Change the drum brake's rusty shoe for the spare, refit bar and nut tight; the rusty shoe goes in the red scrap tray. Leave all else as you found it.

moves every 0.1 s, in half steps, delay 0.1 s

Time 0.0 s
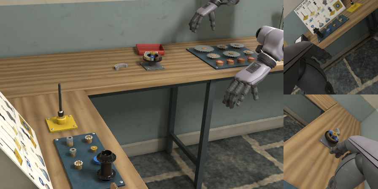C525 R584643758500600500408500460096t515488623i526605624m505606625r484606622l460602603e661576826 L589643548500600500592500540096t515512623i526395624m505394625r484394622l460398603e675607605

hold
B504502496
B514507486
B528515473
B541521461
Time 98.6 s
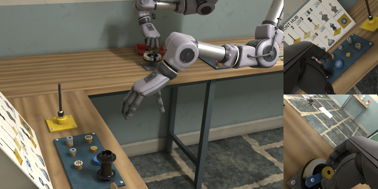C525 R518666729500600500559500419025t515527625i522568625m505567625r489540566l473537559e579608749 L507643519500600500597500523096t515512623i526395624m505394625r484394622l460398603e602607561

R500500500500502500500i500496500m500495500
R500500500500506500500i500496500m500501500
R500500502500524500500t500506499i500499500m500499499
R498500502500548500500t501513498i500497499m500495498r500500498l500501499
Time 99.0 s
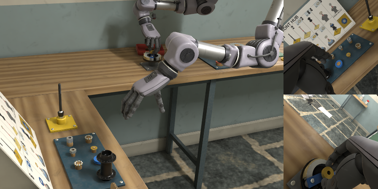C525 R518666729501600500558500418024t515525624i522565625m505564626r489540566l473537559e579607749 L507643519500600500597500524096t515512623i526395624m505394625r484394622l460398603e602607561

R500502502500576502500t502515497i500495498m500493498r500500497l500500497
R500502500500598502500i500494498m500492497
R502500500500608502500t502514496i499492498m500492497r500500497l500500498
R502500500500608502500t502516495m500491496r500500497l500500498
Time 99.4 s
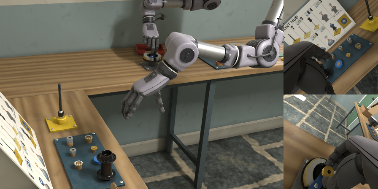C525 R518666729500600501513501401021t515529624i522566625m505565625r489540563l473537557e589602761 L507643519500600500597500523096t515512623i526395624m505394625r484394622l460398603e602607561

R502502500500608502500t502517495i499491497l500500498
R500502500500610502500r500500497l500500498
R500500498500608502500l500501498
R500500498500608502500
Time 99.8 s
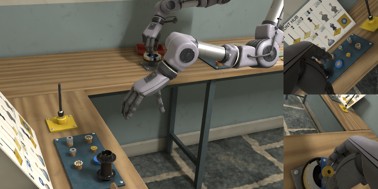C525 R518666729501600501440501420020t515529624i522565625m505564625r489540560l473537554e606598768 L507643519500600500597500523096t515512623i526395624m505394625r484394622l460398603e602607561

R500500498500608502500r500501498l500501498
R500500500502610502500
R500500500504610502500
R500500500504610502500r500501499l500501499
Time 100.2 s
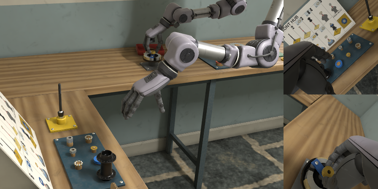C525 R518666729501600499401501484021t515529624i522565625m505564625r488541557l473539552e620608751 L507643519500600500597500524096t515512623i526395624m505394625r484394622l460398603e602607561

R500500500502612502500
R500500500502612500500
R500500500502610498500
R500500500504610498500
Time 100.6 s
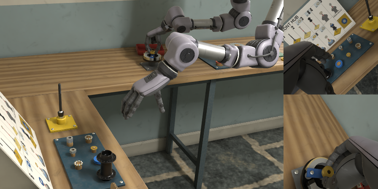C525 R518666728500600499418501558021t515529624i522565625m505564625r488542556l472540551e620618725 L507643519500600500597500524096t515512623i526395624m505394625r484394622l460398603e602607561

R500500500504610498500
R500500500502608498500
R500500500502608500500
R500500500502602498500
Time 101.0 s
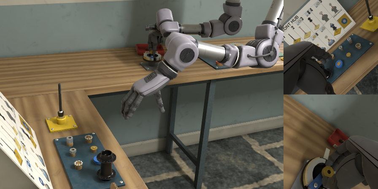C525 R518666728500600499482501598020t515529624i522565625m505564625r488542556l472540551e604621710 L507643519500600500597500524096t515512623i526395624m505394625r484394622l460398603e602607561

R500500500502566498500
hold
hold
hold
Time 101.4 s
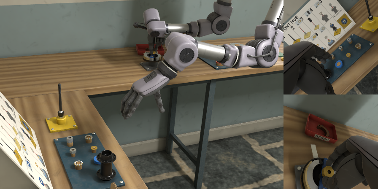C525 R517666728500600501531500595020t515529624i522565625m505564625r488542556l472540551e591621707 L507643519500600500597500523096t515512623i526395624m505394625r484394622l460398603e602607561

Rt501513497i499493499m500493498r500501499
Rt500504499i500498499m500498499r500500499
Rt500499500i500501500m500501500r500499500
R502500500500494500500r500499501
R502500500500474500500i500501500m500501500
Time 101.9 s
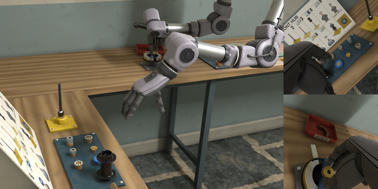C525 R517666728500600501529499596024t515527624i522567625m505566625r488542556l472540551e592621707 L507643519500600500597500524096t515512623i526395624m505394625r484394622l460398603e602607561

R502500500500452500500t500499500i500501500m500501500
R502500500500424500500t500497500i500503500m500503500
R500500500500402500500t500496500i500503500m500504500
R502500500500392500500r500500501l500499501
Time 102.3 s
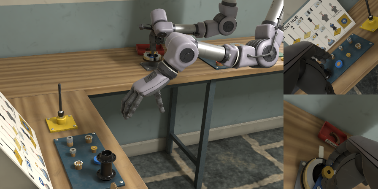C525 R518666728500600500481500598029t515525624i522569625m505569625r488542557l472540551e604621709 L507643519500600500597500523096t515512623i526395624m505394625r484394622l460398603e602607561

R502500502500390500500m500502500r500499505l500499504
R500500502498392500500t500499500r500498506l500499504
R500500500498392500500i500501500m500501500r500499506l500499505
R500498500498390502500r500500504l500499505
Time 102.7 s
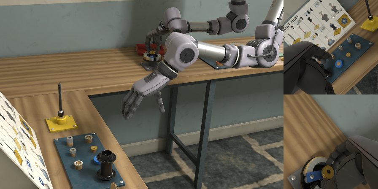C525 R518666728501600501418501557033t515523624i523571625m505571625r489540563l473538555e619619724 L507643519500600500597500523096t515512623i526395624m505394625r484394622l460398603e602607561

R500498500498390502500r500500503
R500498502498392502500
R500500502498390500500
R500500502498390500500
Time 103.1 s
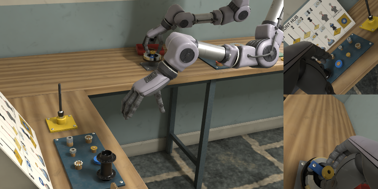C525 R518666729500600501400500493033t515523624i523571625m505571625r489540566l473538559e622612743 L507643519500600500597500523096t515512623i526395624m505394625r484394622l460398603e602607561

R500498500496390500500
R498498500496392498500
R498498502498390498500
R498498500498390498500
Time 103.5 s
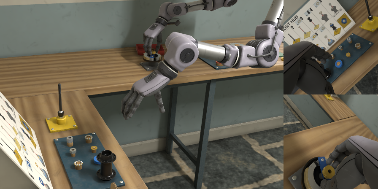C525 R518667729500600502441501419033t515523624i523571625m505571625r489540566l473538559e606598768 L507643519500600500597500524096t515512623i526395624m505394625r484394622l460398603e602607561

R498496500498390498500
R498496498498390498500
R498498498498390498500
R500498498498390496500
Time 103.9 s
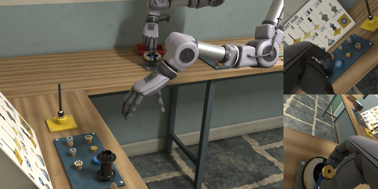C525 R518666729499600501513501401033t515523624i523571625m505571625r489540566l473538559e590602761 L507643519500600500597500524096t515512623i526395624m505394625r484394622l460398603e602607561

R498498498498394496500
R498496498500432496500
R500498498500472498500
hold
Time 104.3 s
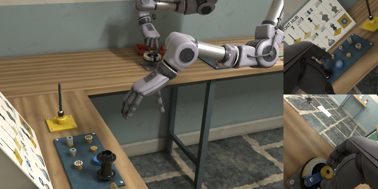C525 R518666728500600500559500420033t515523624i523571625m505571625r489540566l473538559e579608749 L507643519500600500597500524096t515512623i526395624m505394625r484394622l460398603e602607561

hold
Rt500502500i500499500m500498500
R500500500t500505500i500496500m500495500
R500500502502502498500
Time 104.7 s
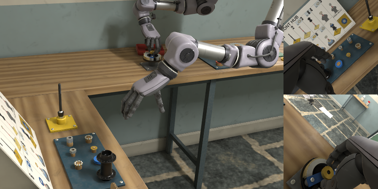C525 R518666729500600500560500420030t515525624i523570625m505569625r489540566l473538559e579608749 L507643519500600500597500524096t515512623i526395624m505394625r484394622l460398603e602607561

Rt500504500i500496500m500495500
R500500500500502500500t500504500i500496500m500495500
R500500500500506500500t500499500i500496500m500499500
R500500502500524500500t500503499i500499500m500499499
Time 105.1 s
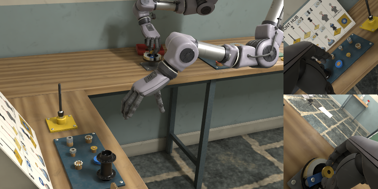C525 R518666729501600500558500418023t515527625i522566625m505565626r489540566l473538559e579607749 L507643519500600500597500523096t515512623i526395624m505394625r484394622l460398603e602607561

R500500502500548500500t501511497i500497499m500496498r500500498l500500499
R500500502500576502500t502518495i500494498m500492497r500500497l500500497
R500500500500596502500t503518495i499492498m500491497
R502500500500608502500i499491497m500490496r500500497l500500498
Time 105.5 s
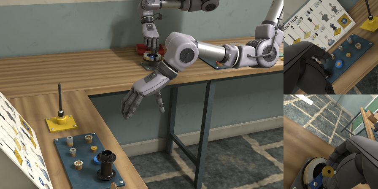C525 R518666729500600501522501402021t514530624i522566625m505565625r489540563l473538557e585605757 L507643519500600500597500523096t515512623i526395624m505394625r484394622l460398603e602607561

R502500500500608502500r500500497l500500498
R500500500500608502500l500500498
R500500500500610502500m500491497r500501497l500500498
R500500498500610502500
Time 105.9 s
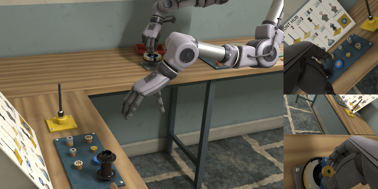C525 R518666729502600501440502420020t515530624i522566625m505565625r489540560l473538554e606598768 L507643519500600500597500523096t515512623i526395624m505394625r484394622l460398603e602607561

R500500498500608504500r500501497l500501498
R500500498500608504500
R500500498502610502500
R500500500502612502500r500501499l500501498
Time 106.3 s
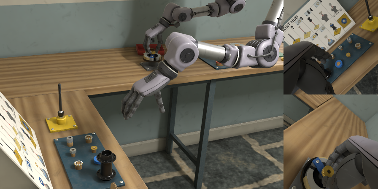C525 R518666729501600500401501484020t515529624i522566625m505565625r488541557l473539553e620609751 L507643519500600500597500524096t515512623i526395624m505394625r484394622l460398603e602607561

R500500500502610502500
R498500500502608502500
R498500500504610500500
R498500500504612498500
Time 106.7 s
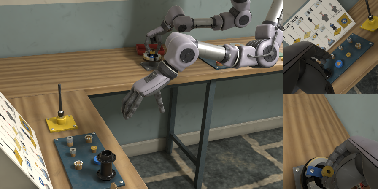C525 R518666729500600499418501557020t515529624i522566625m505564625r488542556l472539551e620618725 L508643519500600500597500524096t515512623i526395624m505394625r484394622l460398603e602607561

R498500500502612498500
R498500500502610500500
R498500500502608500500
R498498500502610498500
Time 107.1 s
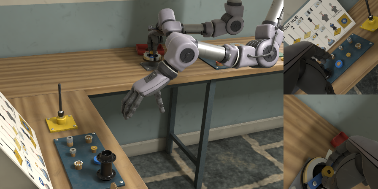C525 R518666728500600499473501596020t515529624i522565625m505564625r488542556l472539551e609621712 L507643519500600500597500524096t515512623i526395624m505394625r484394622l460398603e602607561

R500498502502602498500
R500498502502568498500
R500498502502526498500
hold
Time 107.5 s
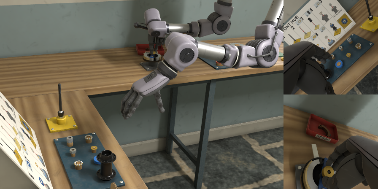C525 R517666728500600500529500596020t515529624i522565625m505564625r488542556l472539551e592621708 L507643519500600500597500524096t515512623i526395624m505394625r484394622l460398603e602607561

hold
Rt501513497i500494499m500494498l500501500
Rt500505499i500498500m500498499
Rt500499500i500501500m500501500l500499500
R500500500500494500500l500499500
R500500500500476500500i500501500m500501500
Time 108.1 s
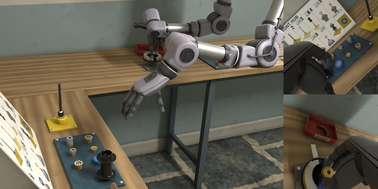C525 R517666729500600500529500596024t514527624i522566625m505565625r488542556l472539551e592621708 L507643519500600500597500523096t515512623i526395624m505394625r484394622l460398603e602607561

R500500500500452500500t501500500i500501500m500501500
R502500500500424500500t500498500i500503500m500503500
R502502500500402500500t500496500i500504500m500504500
R504502500500392500500i500502500
